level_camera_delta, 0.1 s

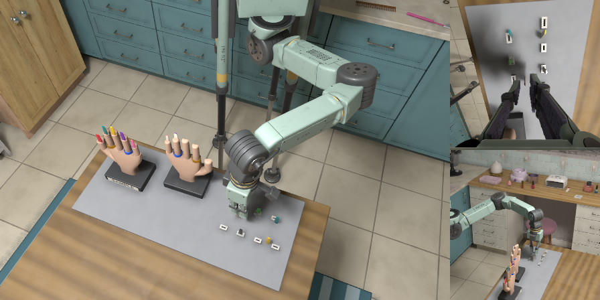R 50 839 407, 0 100 0, -42 0 -91, 18. Camera 919, 1 82 57, 100 -1 0

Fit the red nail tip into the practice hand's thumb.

R500512500500503500500
